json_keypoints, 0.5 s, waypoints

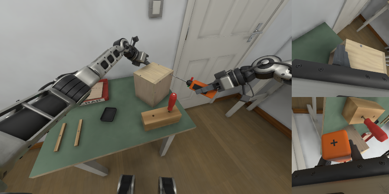R 482 -237 165, 24 66 -71, -73 61 31, 42. L 702 18 179, 49 -59 -64, -62 -75 23, 0. Base. Head 3 46. Camera 121 4 476, 70 3 -72, 5 -100 0
{"right": {"points": [452.4, -315.8, 250.5, 504.2, -255.9, 155.2, 458.9, -218.4, 174.2]}, "left": {"points": [643.7, 88.6, 256.5, 695.9, 10.1, 181.5, 708.2, 25.2, 176.9]}, "base": [0.0, 0.0, 0.000], "head": [0.049, 0.798]}

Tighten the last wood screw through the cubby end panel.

{"right": {"points": [453.5, -311.5, 253.9, 502.4, -248.6, 160.5, 464.3, -217.1, 176.2]}, "left": {"points": [640.3, 83.3, 256.0, 691.8, 3.7, 181.7, 704.3, 18.6, 177.1]}}
